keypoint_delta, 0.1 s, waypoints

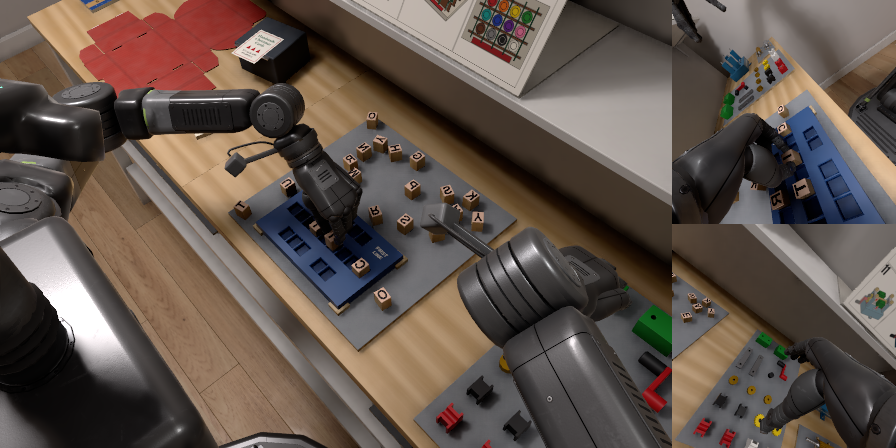R 166 580 301, 0 100 0, 78 0 63, 96, tips 15 -12 123, 21 106 124, 4 106 125, -13 107 122, -28 104 102. L -89 773 571, 2 100 -3, -66 4 75, 6, tips 15 -32 124, 16 -60 126, 7 -45 63, -10 -43 56, -22 -42 51. Base. Camera 1612, -9 79 61, 99 11 0

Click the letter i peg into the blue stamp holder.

R500500500 L500505500504499495496499504t501491498i500509497m500500500r500500500l501501501 B500500500
